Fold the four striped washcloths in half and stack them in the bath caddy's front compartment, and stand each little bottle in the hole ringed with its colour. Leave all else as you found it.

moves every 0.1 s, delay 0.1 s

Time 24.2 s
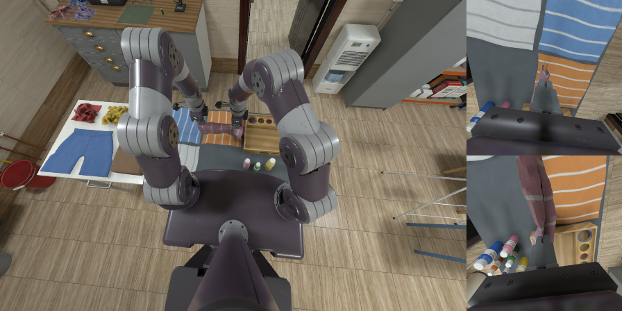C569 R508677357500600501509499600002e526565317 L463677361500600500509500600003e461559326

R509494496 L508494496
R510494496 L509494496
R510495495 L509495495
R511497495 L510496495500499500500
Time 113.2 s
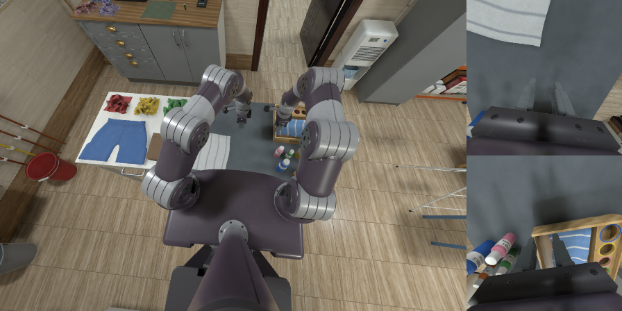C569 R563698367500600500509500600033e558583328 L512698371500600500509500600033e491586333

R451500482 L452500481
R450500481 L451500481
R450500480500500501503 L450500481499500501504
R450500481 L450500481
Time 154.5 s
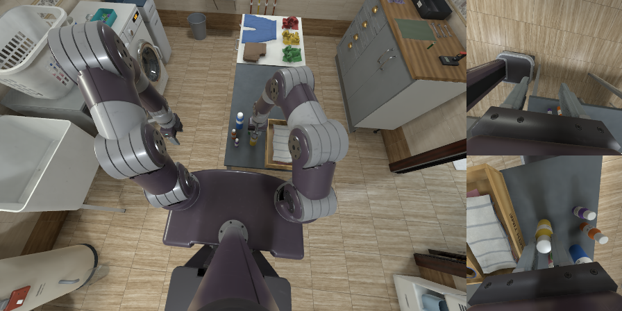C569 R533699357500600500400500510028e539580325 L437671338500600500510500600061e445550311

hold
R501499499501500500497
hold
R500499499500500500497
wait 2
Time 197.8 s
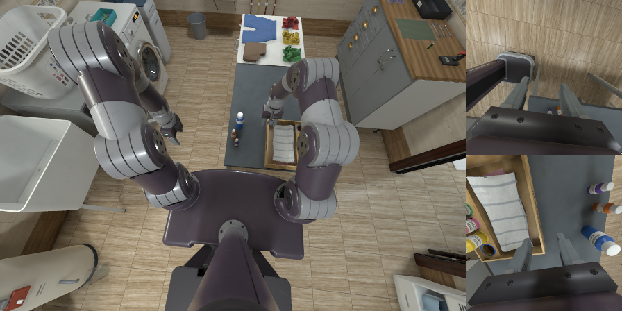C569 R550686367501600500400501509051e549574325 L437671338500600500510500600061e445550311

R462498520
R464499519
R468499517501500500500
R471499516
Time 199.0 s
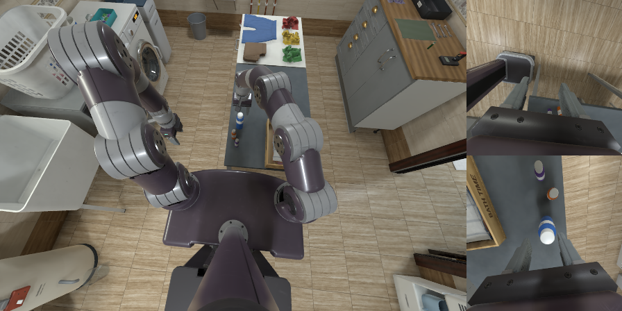C569 R514688387500600500400500509053e530591332 L437671338500600500510500600061e445550310

R499501500
hold
hold
hold
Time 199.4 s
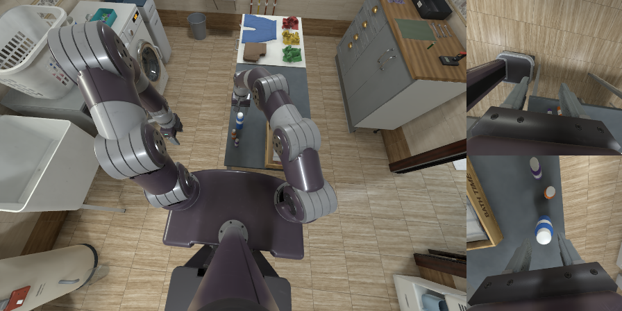C569 R513689387500600500400500509053e529593332 L437671338500600500510500600061e445550310

hold
hold
hold
R502499499
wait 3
R501501498
R501503498
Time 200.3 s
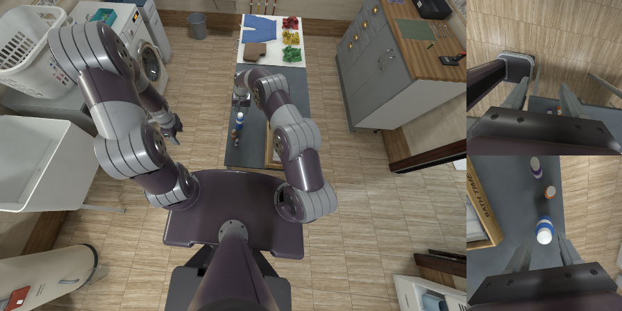C569 R513689387500600500400500509053e530593332 L437671338500600500510500600061e445550310

R500507498
R500509498
R500509498
R501509497
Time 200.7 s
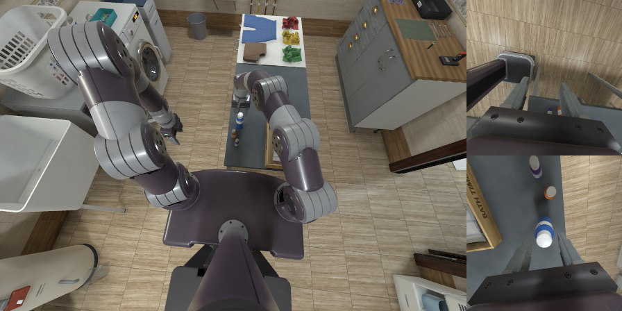C569 R513692387500600500400500509053e529595332 L437671338500600500510500600061e445550310

R501507497
R501505498
hold
hold
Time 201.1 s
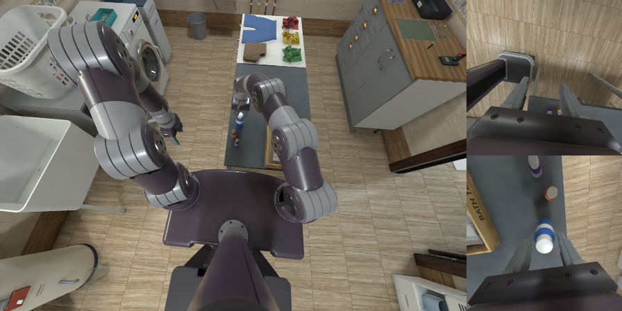C569 R513695386500600500400500509053e529597333 L437671338500600500510500600061e445550310

hold
R500499499500501500497
hold
R501499499500500500497
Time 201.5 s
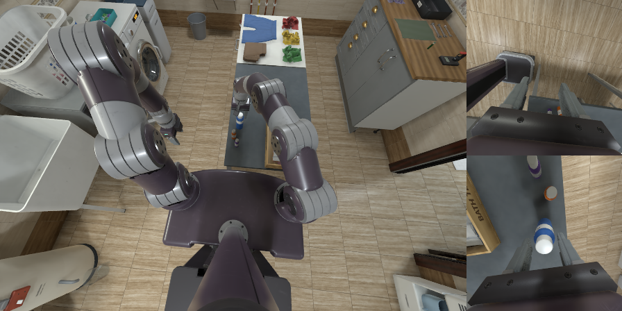C569 R513696386500600500401500510052e529597333 L437671338500600500510500600061e445550310

R501499499500499500497
R501499499500500500497
R501499499500500500497
R501499499501500501497
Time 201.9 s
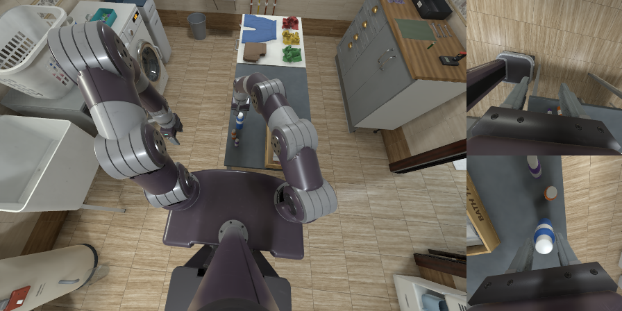C569 R513696387500600500400500510044e529597333 L437671338500600500510500600061e445550310

R501499499501500501497
R501499499500500500497
R501499498500500500497
R501499499500500500497
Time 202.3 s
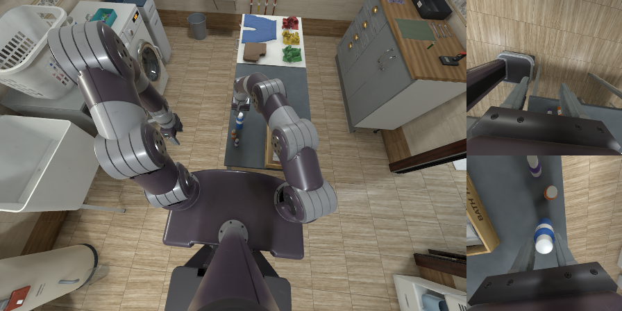C569 R513696387500600500400500510038e529597333 L437671338500600500510500600061e445550310

R501499499500500500497
R501499499500500500497
R501499499500500500497
R501499499500500500497
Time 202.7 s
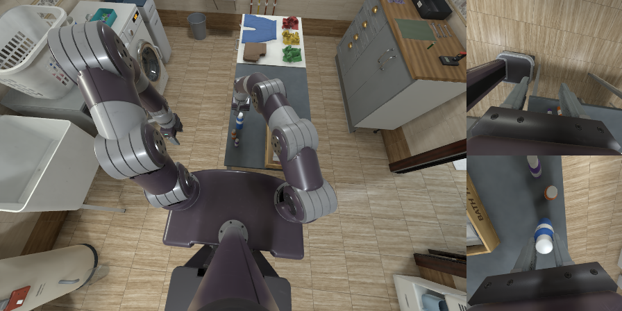C569 R513696387500600500400500510032e529597333 L437671338500600500510500600061e445550310

R500499499500500500497
hold
R501499498500500500497
hold
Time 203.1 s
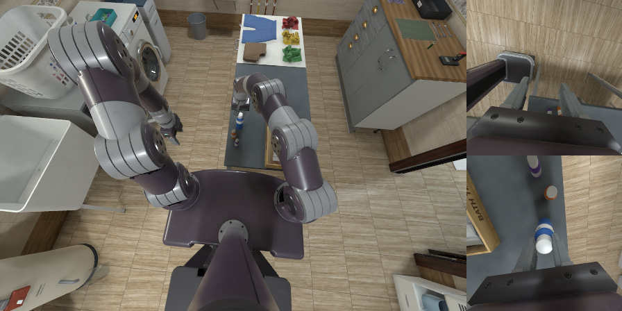C569 R513696387500600500400500510031e529597333 L437671338500600500510500600061e445550310

R501499499
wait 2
R501497499
R501494499
R501489499
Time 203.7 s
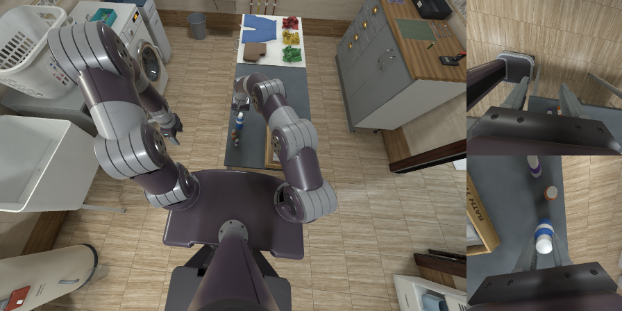C569 R513696387500600500400500510031e529597333 L437671338500600500510500600061e445550310

R501486498
R501483498
R501482499
R502481500
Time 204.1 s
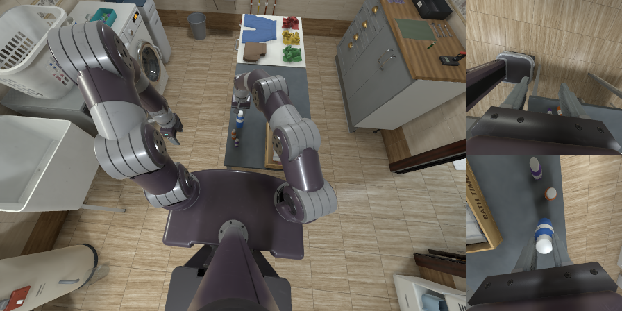C569 R513690386500600500400500510031e529593332 L437671338500600500510500600061e445550310

R502482499
R502484499
R502486499
R505487498
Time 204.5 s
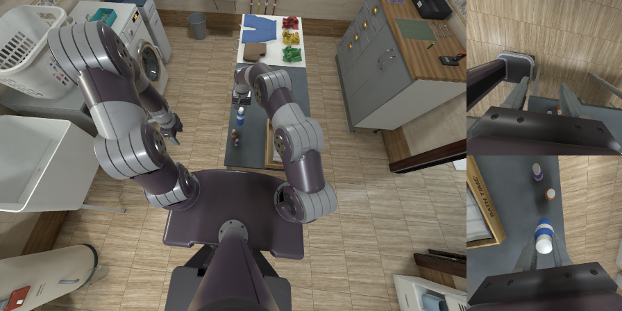C569 R513684387500600500400500510031e530588331 L437671338500600500510500600061e445550310

R509488498
R513490498
R517491497
R520493497
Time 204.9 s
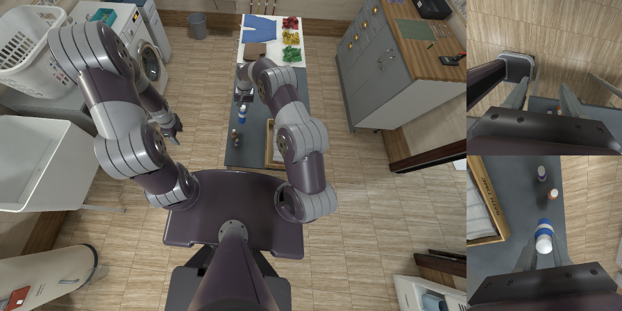C569 R516679386500600500400500510031e532583330 L437671338500600500510500600061e445550310

R522494497
R524497496
R528498496
R533499495
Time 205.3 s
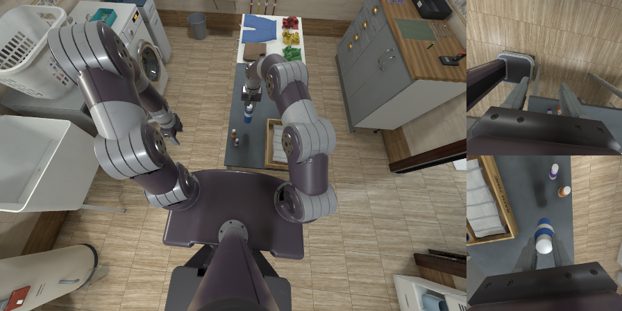C569 R525676386500600500400500510031e537580329 L437671338500600500510500600061e445550310

R538498495
R543498495
R547499494500500500500
R549499494
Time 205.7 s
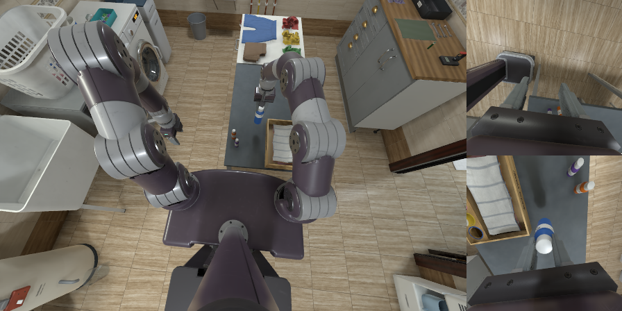C569 R542676384500600500400500510031e547577329 L437671338500600500510500600061e445550310

R550498494
R551498494
R551499494
R550499494
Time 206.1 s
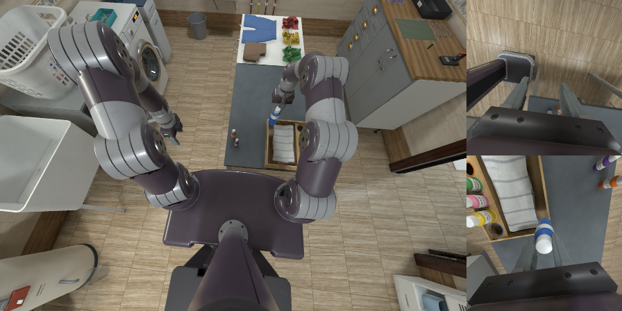C569 R564676381500600500400500510031e559575328 L437671338500600500510500600061e445550310

R548498495
R546498495
R543499495
R538499496
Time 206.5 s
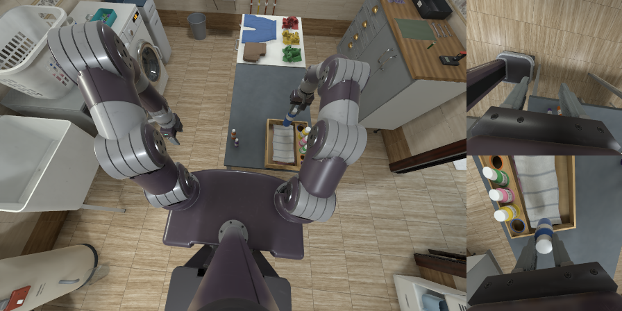C569 R586677379500600500400500510031e571577326 L437671338500600500510500600061e445550310

R532499496500500500500
R526498496
R520498497
R515500498
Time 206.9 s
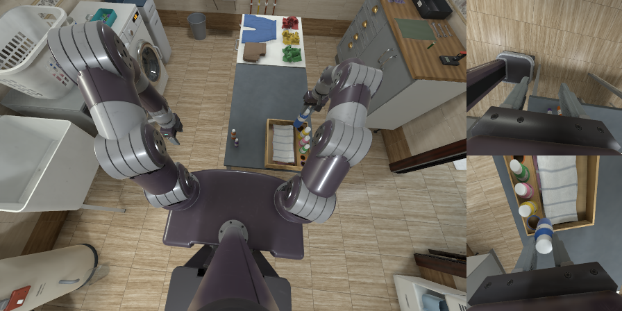C569 R601677378499600500400499510031e579579325 L437671338500600500510500600061e444550310

R511502498
R509504498
R508505498
R507506498
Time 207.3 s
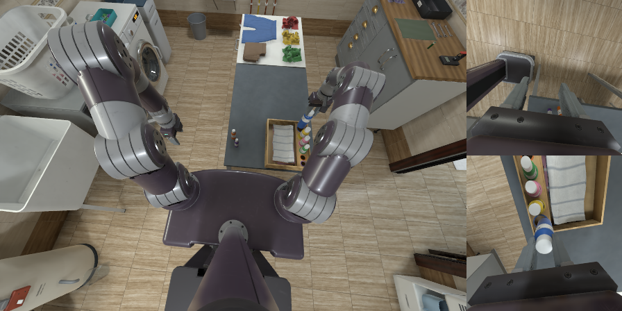C569 R606678377500600500400500510031e582582325 L437671338500600500510500600061e444550310

R506506499
R504504499
R502502498
R501500499
